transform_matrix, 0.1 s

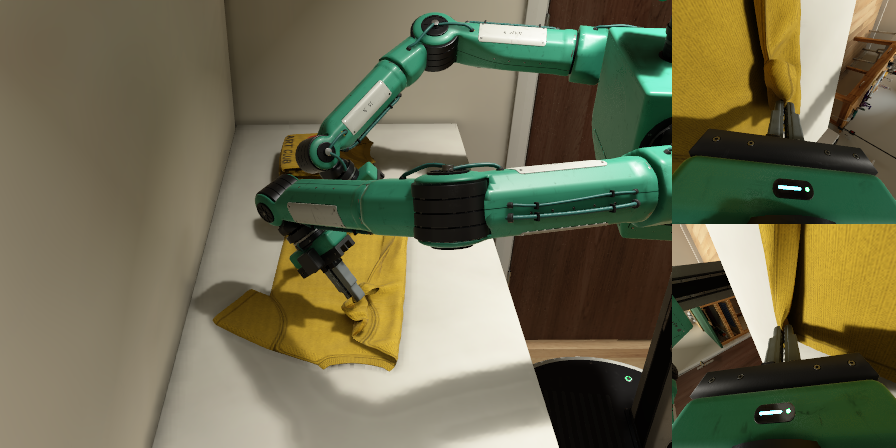R 544 -31 36, -71 -5 -70, 70 5 -71, 3. L 589 254 56, -64 29 -71, -65 29 70, 4. Base. Camera 492 1264 862, 11 -83 -54, -99 -12 -1
right matrix: -0.070 0.702 -0.709 0.544 0.998 0.051 -0.048 -0.031 0.003 -0.710 -0.704 0.036; gripper: 0.003
left matrix: -0.406 -0.651 -0.641 0.589 -0.914 0.285 0.289 0.254 -0.005 0.703 -0.711 0.056; gripper: 0.004
base: 0.000 0.000 0.000

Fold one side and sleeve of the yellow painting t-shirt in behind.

right matrix: -0.070 0.701 -0.710 0.544 0.998 0.051 -0.048 -0.031 0.003 -0.711 -0.703 0.036; gripper: 0.001
left matrix: -0.406 -0.649 -0.643 0.587 -0.914 0.286 0.288 0.254 -0.003 0.705 -0.710 0.051; gripper: 0.002
